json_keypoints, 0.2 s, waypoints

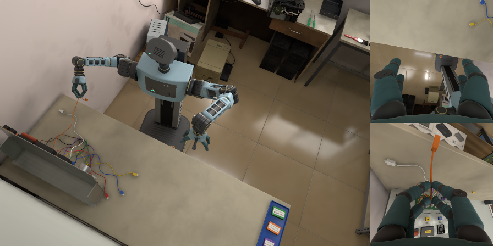R 224 -528 145, 65 16 -74, -23 97 0, 0, tips 18 -8 132, 19 8 133, -19 8 133, -19 -9 133. L 454 299 461, 0 0 -100, 0 -100 0, 112, tips 19 66 131, 19 -66 131, -19 -66 131, -19 66 131. Base. Camera 1026 295 1730, -46 -5 -89, -28 96 8
{"right": {"points": [146.3, -546.8, 233.6, 226.8, -537.3, 144.7, 222.2, -517.9, 144.7], "thumb": [18.5, -7.7, 132.4], "index": [18.6, 8.0, 132.7], "middle": [-18.6, 7.9, 132.6], "ring": [-18.6, -8.9, 132.5]}, "left": {"points": [454.0, 298.8, 580.9, 454.0, 232.9, 460.9, 453.8, 364.6, 460.8], "thumb": [18.6, 66.1, 131.0], "index": [18.6, -66.1, 131.1], "middle": [-18.6, -66.1, 131.1], "ring": [-18.6, 66.1, 131.0]}, "base": [0.0, 0.0, 0.000]}

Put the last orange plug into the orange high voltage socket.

{"right": {"points": [172.4, -571.9, 233.1, 253.4, -572.9, 144.0, 251.3, -553.1, 144.2], "thumb": [18.4, 10.7, 123.0], "index": [18.6, -19.9, 116.7], "middle": [-18.6, -19.0, 116.7], "ring": [-18.6, 17.0, 117.6]}, "left": {"points": [454.3, 298.7, 580.8, 454.2, 232.7, 460.9, 454.0, 364.4, 460.8]}, "base": [0.0, -0.1, 0.000]}
